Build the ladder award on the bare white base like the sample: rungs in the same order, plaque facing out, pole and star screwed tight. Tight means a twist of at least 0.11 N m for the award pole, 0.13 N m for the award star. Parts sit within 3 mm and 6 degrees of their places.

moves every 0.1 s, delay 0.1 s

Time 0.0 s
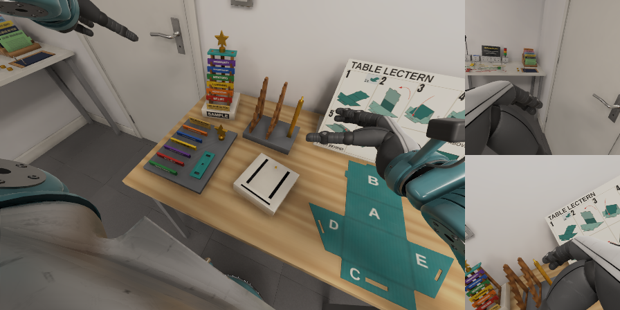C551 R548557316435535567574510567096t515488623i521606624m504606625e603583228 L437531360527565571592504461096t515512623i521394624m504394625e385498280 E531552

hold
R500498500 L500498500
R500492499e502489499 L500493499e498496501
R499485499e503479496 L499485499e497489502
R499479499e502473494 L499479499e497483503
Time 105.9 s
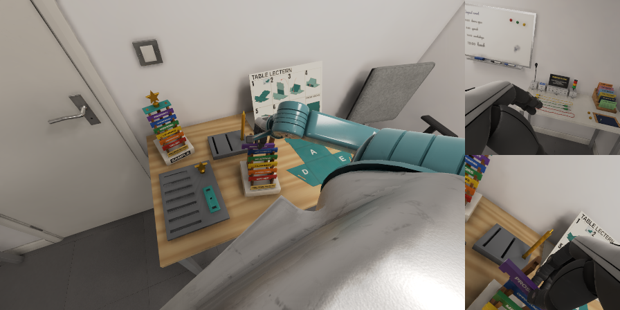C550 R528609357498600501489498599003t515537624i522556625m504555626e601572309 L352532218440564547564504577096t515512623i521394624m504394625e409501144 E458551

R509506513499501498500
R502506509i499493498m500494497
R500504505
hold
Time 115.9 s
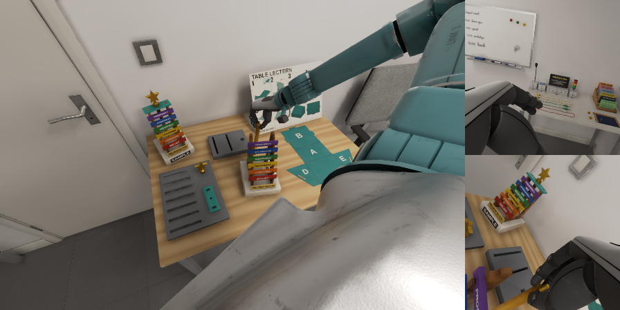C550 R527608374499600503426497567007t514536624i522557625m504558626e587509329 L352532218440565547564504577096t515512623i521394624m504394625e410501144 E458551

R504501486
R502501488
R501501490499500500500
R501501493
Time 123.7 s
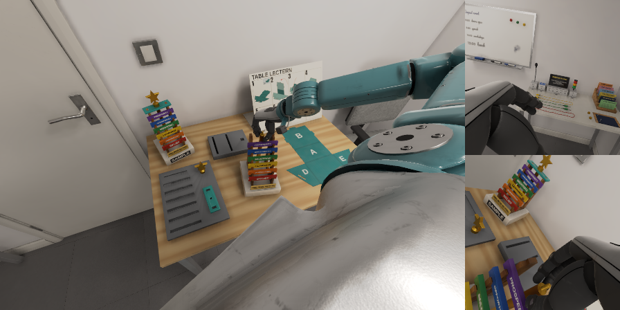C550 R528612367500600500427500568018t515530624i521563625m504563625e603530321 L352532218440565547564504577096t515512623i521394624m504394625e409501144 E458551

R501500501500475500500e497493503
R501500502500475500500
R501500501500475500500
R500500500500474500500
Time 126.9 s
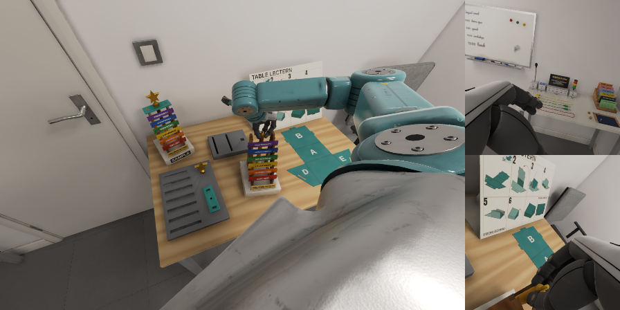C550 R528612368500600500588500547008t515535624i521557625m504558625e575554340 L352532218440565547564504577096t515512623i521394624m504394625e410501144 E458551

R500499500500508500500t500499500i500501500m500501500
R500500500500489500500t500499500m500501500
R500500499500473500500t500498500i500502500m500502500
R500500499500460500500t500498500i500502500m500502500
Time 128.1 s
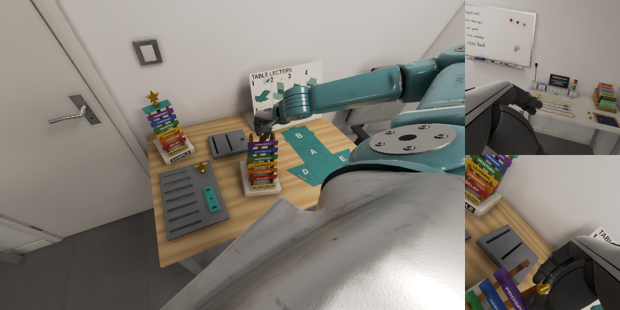C550 R528612367501600500447501585017t515531624i521563625m504563626e603533322 L352532218440564547564504577096t515512623i521394624m504394625e410501144 E458551

R501499501500467501500
R501499501501473501500e499489500
R501500501501476500500
R501500501500476500500
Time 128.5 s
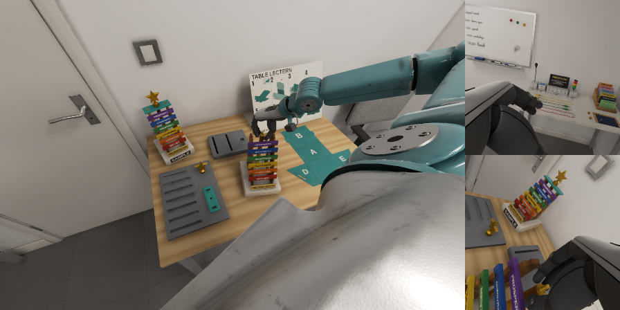C550 R529613367500600500416500555018t515531624i521563625m504563626e603529321 L352532218440564547564504577096t515512623i521394624m504394625e410501144 E458551

R500500500500475500500
R500500500500473500500
R500500499500472500500
R500500499500472500500
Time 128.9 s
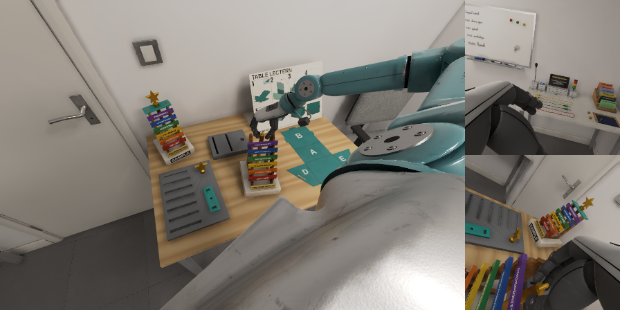C550 R529612367500600500402500520018t515531624i521563625m504563626e601532323 L352532218440565547564504577096t515512623i521394624m504394625e409501144 E458551

R500500500500470500500
R500500500500470500500t500502500m500497499
R500500500500480500500t500505500i500497501m500494500
R500500500500494500500
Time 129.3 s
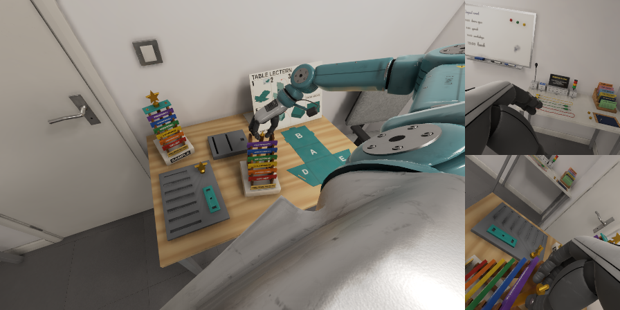C550 R529612367500600500402500481014t515532624i521563625m504561625e598538327 L352532218440565547564504577096t515512623i521394624m504394625e410501144 E458551

R500500500500511500500i500496500
R500500500500524500500t500503499i500498499m500500499
R500500499500529500500t501509497i500496498m501498498
R500500499500528500500t501511496i499494498m501497498
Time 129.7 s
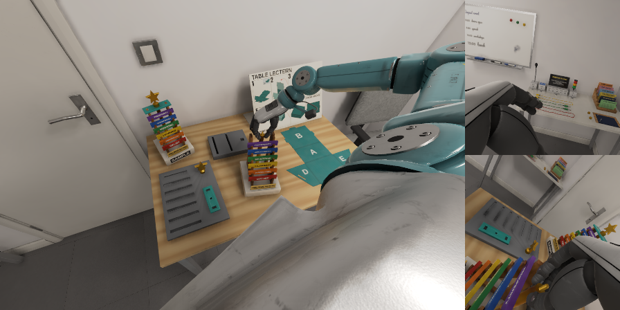C550 R529613367500600500400500509009t515535624i521559625m504559625e600534324 L352532218440564547564504577096t515512623i521394624m504394625e409501144 E458551

R499500500500527500500t502511496i499494497m500495498
R499500500500527500500t502508497i499495498m500496498
R499499500500526500500t501507498
R499499500500525500500t501506498i500496499
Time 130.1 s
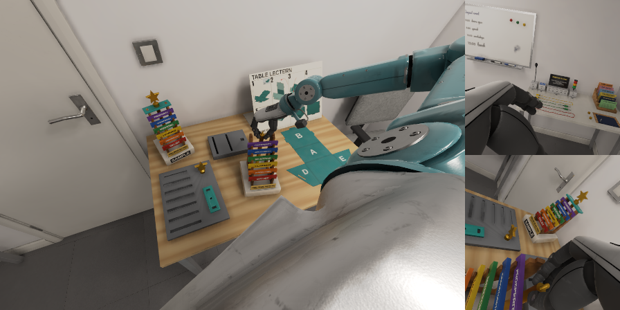C550 R529613367501600500411500546008t515536623i521559624m504559625e602529322 L352532218440565547564504577096t515512623i521394624m504394625e410501144 E458551

R499499500500524501500m500497499
R499499500500524501500e505507496
R499500500500527500500t501507498
R499500501500536500500t502509497i500495498m501496498
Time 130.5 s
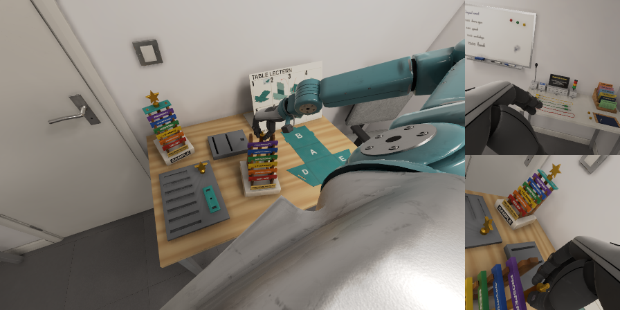C550 R528613367500600500433500575008t515536623i521559625m504559625e603531321 L352532218440564547564504577096t515512623i521394624m504394625e409501144 E458551

R499499501500543500500t502510497i500494498
R499499502500549500500t502511497m501495498
R499499502500554500500i499494498m500495498
R499499502501556500500
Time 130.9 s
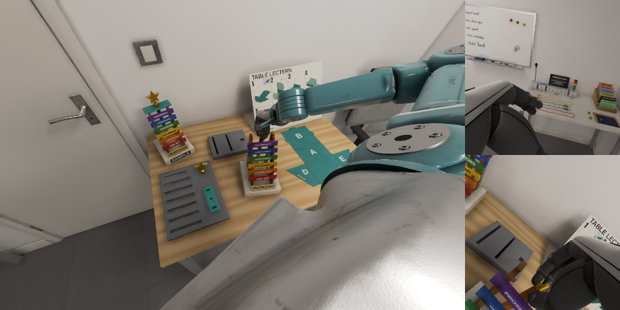C550 R528613368499600500497500600008t515536624i521559624m504559625e597540328 L352532218440565547564504577096t515512623i521394624m504394625e409501144 E458551

R500499502500556499500t502512496i499494498m500495498e462530527
R500499502500556499500
R501499502500555499500
R501499501500548499500
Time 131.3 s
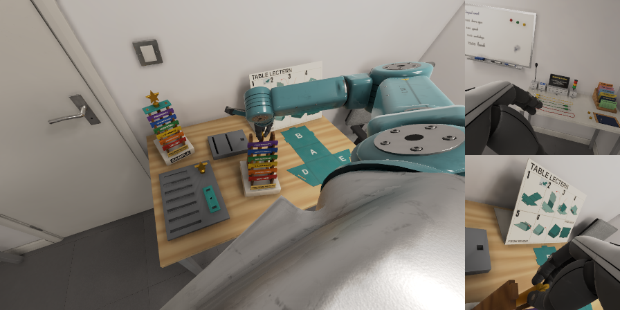C550 R528613368499600501570500571008t515536624i521558624m504559625e581551338 L352532218440565547564504577096t515512623i521394624m504394625e410501144 E458551

R501499501499539499500e473510511
R501499501499524499500
R501498500500510499500
hold
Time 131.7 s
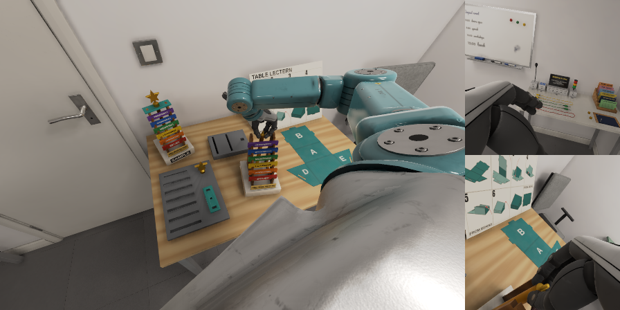C550 R528612368500600501592500540008t515536624i521558625m504559625e574554340 L352532218440565547564504577096t515512623i521394624m504394625e410501144 E458551

hold
R501499501499500500500t501510497
R500499501499498500500t501504499i500498500m500498500
R500499500499487500500t500499500i500501500m500501500
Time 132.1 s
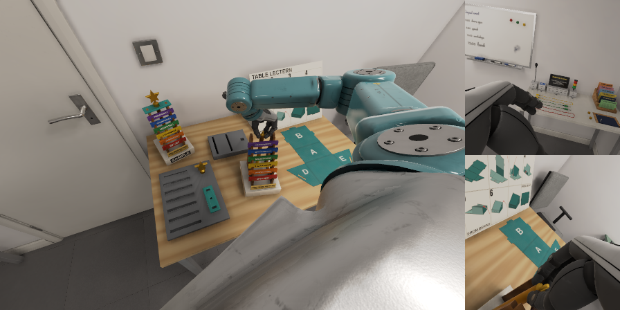C550 R528612368500600500591500541008t515535624i521559625m504559625e574554341 L352532218440565547564504577096t515512623i521394624m504394625e410501144 E458551

R500499500500472500500t500499500i500501500
R500500499500458500500t500499500i500502500m500502500
R500500498500450500500t500499500i500502500m500502500
R501500498500446500500i500501500
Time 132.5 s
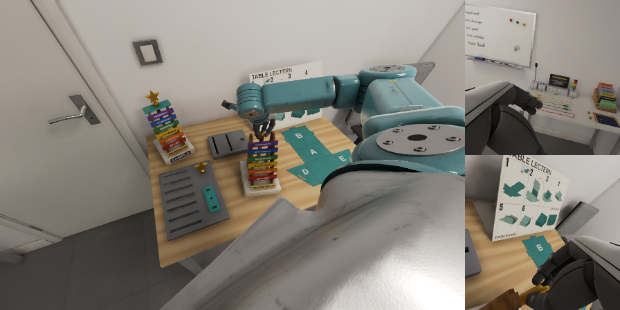C550 R528612368500600501556500583013t516533624i521561625m504561625e585549336 L352532218440565547564504577096t515512623i521394624m504394625e410501144 E458551

R501500498500445500500
R501500498500444500500
R501501498499445500500t499500499
R501501498499448500500
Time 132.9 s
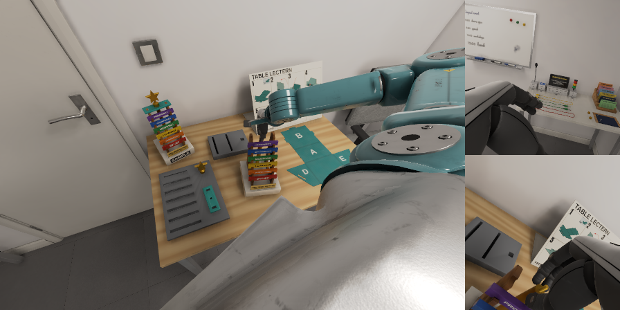C550 R528612368500600500479500598014t516532624i521561625m504562625e599537325 L352532218440564547564504577096t515512623i521394624m504394625e410501144 E458551

R501501498499452500500m500501500
R501500500500459501500t500499500
R501499501500468501500
R501499501500474501500e498489501
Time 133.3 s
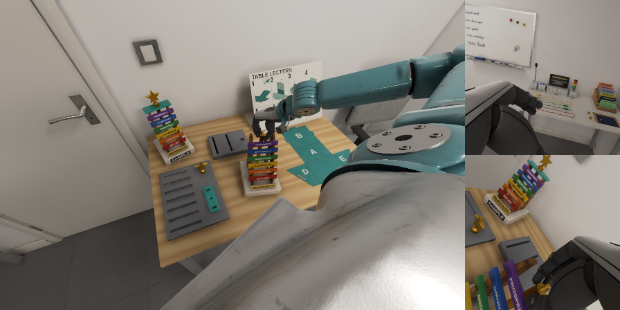C550 R529612367500600500427500568015t515532623i521561625m504562625e603531321 L352532218440565547564504577096t515512623i521394624m504394625e410501144 E458551

R501500500500476500500
R501500501500476500500t500499501i500501500
R500500501500474500500
R500500500500473500500i500501500
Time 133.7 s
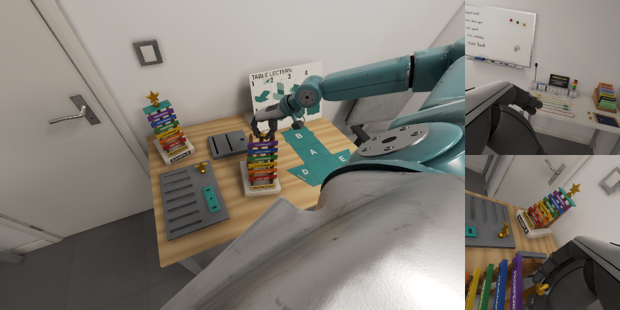C550 R529613368500600500407500538016t515531624i521562625m504562625e602530322 L352532218440565547564504577096t515512623i521394624m504394625e409501144 E458551

R500500499500473500500
R500500499500472501500m500501500
R500500499500470501500i500501500
R500500500500470500500t500503500i500499500m500497500
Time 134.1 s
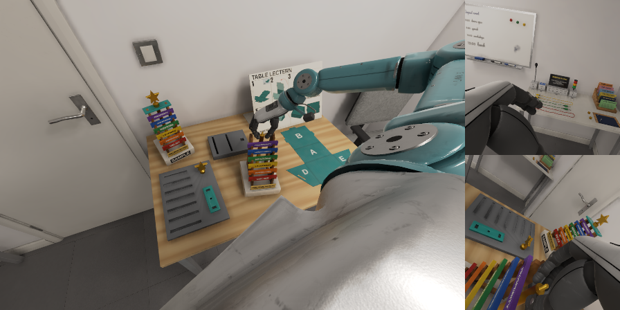C550 R529613367499600500400499497017t515531624i521562625m504563625e599536326 L352532218440565547564504577096t515512623i521394624m504394625e409501144 E458551

R500500501500481500500t500505500i500497501m500495500
R500500500500495500500
R500500499501512500500t500501500i500498500m501500500
R500500499500525499500t500505498i500498498m500499499
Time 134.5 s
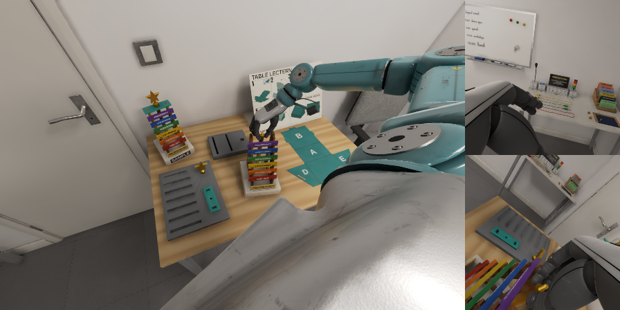C550 R529613367499600500401499488011t515533625i521560626m504559625e598537326 L352532218440565547564504577096t515512623i521394624m504394625e409501144 E458551

R500500500500530499500t501511496i500495497m500497498
R499500500500528500500t502514495i499493497m500495498
R499500500500527501500
R499499500500527500500t501507498i500497499m500497499
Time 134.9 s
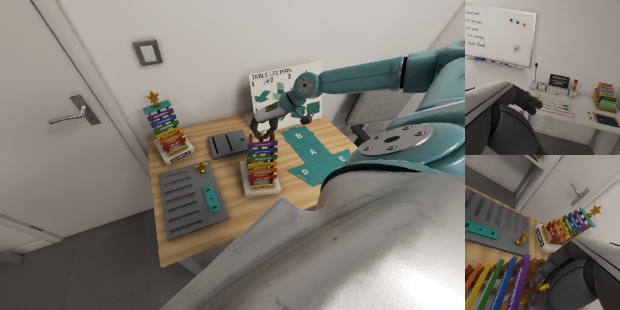C550 R529613367500600500404500529008t515536624i521559624m504559625e601531323 L352532218440564547564504577096t515512623i521394624m504394625e409501144 E458551

R499499500500526500500t501508498i500496499
R499499500500525501500t501509497i500495498m501496498
R499500500500524501500t501508497i499496499e504502496
R499500501500524500500
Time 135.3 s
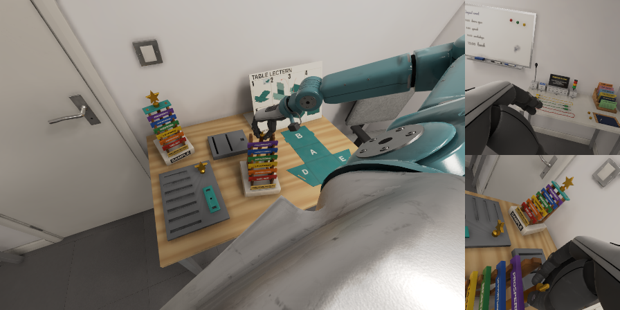C550 R529613367500600500421500561008t515536624i521559624m504560625e603529321 L352532218440565547564504577096t515512623i521394624m504394625e410501144 E458551

R499500501500528500500e503512499
R499500501500536500500t502509498i500496499
R499499501500544500500t502510497
R499499502500550500500t502511496i500495498m500495498
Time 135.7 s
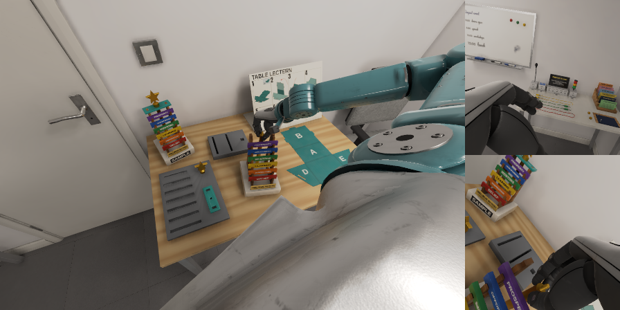C550 R528613367500600500461500592008t515536624i521559625m504559625e601534323 L352532218440564547564504577096t515512623i521394624m504394625e409501144 E458551

R499499502500553500500t502512496i500494498
R500499502501555500500
R500499502500556500500
R500499502500556500500e459526524
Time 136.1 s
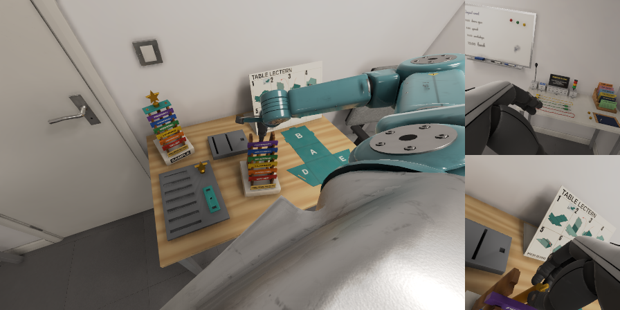C550 R528613368499600500538500592008t515536624i522558624m504559625e589547333 L352532218440565547564504577096t515512623i521394624m504394625e410501144 E458551

R501499502500555499500
R501499502499547499500
R501499501499538499500t502510497i499496499e475510510
R501499501500523499500t501504499i500499500m500499500
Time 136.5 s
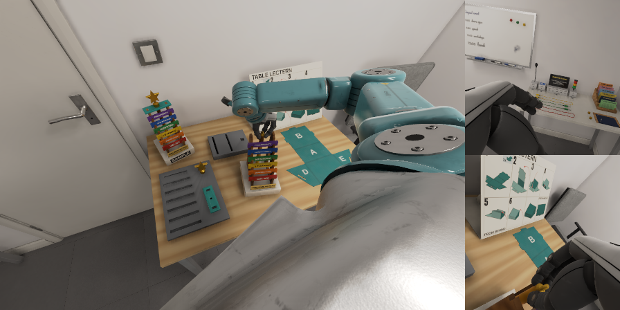C550 R528613368499600501588500547008t515535624i522558624m504559625e575554340 L352532218440565547564504577096t515512623i521394624m504394625e410501144 E458551

R501499500500508500500t500499500i500501500m500501500
R500499500499490500500t500499500m500501500
R500500499499474500500t500499500i500502500m500502500
R500501499499460500500t500499500i500502500
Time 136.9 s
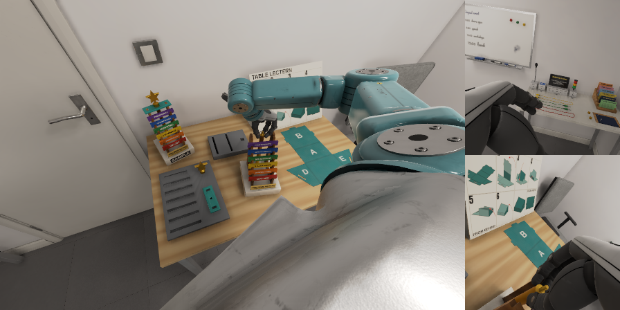C550 R528612368500600501583500556012t515533624i522559625m504561625e577553339 L352532218440565547564504577096t515512623i521394624m504394625e410501144 E458551

R500501498499450500500i500501500
R500500498500446500500
R501500498500445500500
R501501498500444500500
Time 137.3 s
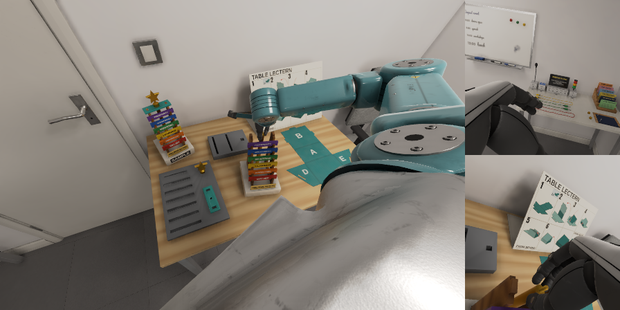C550 R528612368500600500521500598014t515532624i522560625m504562625e592544331 L352532218440565547564504577096t515512623i521394624m504394625e410501144 E458551

R501501498500445500500
R501500499499448500500
R501500499499451501500t500499500i500501500m500501500
R501500500500458501500
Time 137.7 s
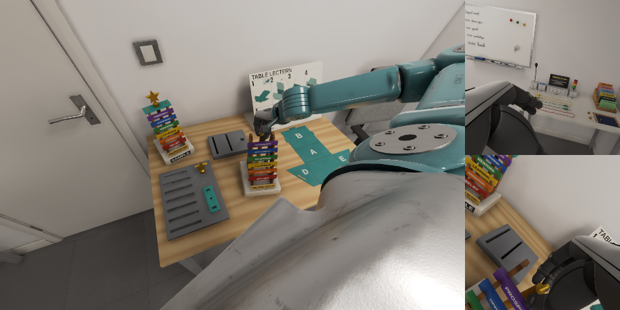C550 R528613367501600500447501585014t515532624i522561625m504562625e602533322 L352532218440564547564504577096t515512623i521394624m504394625e410501144 E458551

R501499501500467501500
R501499501500474501500e499490500
R501500501500476501500i500501501
R501501501500475500500t500499500m500501500
